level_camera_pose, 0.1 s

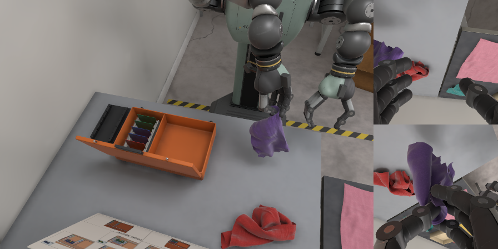R 198 598 433, 22 94 -27, 78 0 63, 0, tips 0 -3 143, 23 4 144, 0 13 147, -23 1 144. L 362 677 437, -15 87 -48, 97 3 -25, 59, tips 0 39 145, 23 -38 147, 0 -38 147, -23 -38 147. Base. Camera 896, -7 83 55, 100 9 0
R549650358522594473578500563000t500500500i500500500m500500500r500500500 L591669359485587452597503475059t500500500i500500500m500500500r500500500 B500500500

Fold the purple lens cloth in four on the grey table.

R549649357520594471583500556000t500507496m500490497r500500499 L590670360478583449594504466060t500501500i500499500m500499500r500499500
